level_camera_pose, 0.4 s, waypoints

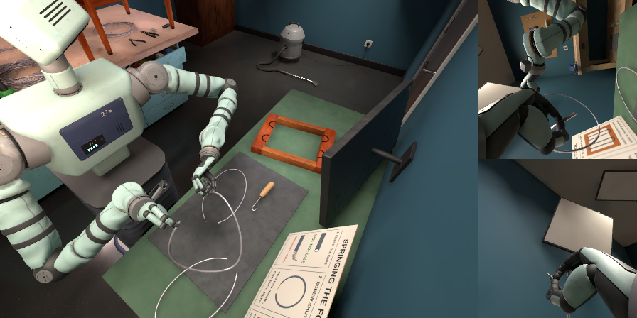R -124 462 206, 87 16 -47, -2 -93 -36, 0, tips 15 32 91, 16 43 92, 6 38 52. L -80 587 362, 42 49 -77, 63 45 63, 0, tips 15 -31 91, 16 -44 93, 6 -38 52. Base. Camera 834, 1 76 66, 100 -1 0
R469616301587516453498407464000t500500500i500500500m500500500 L480647341542549423563545563000t500500500i500500500m500500500 B500500500

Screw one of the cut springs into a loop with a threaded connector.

R468616301586512450494405468000t499511495i503487490 L481649344542535416580530553001t501487493i503513490
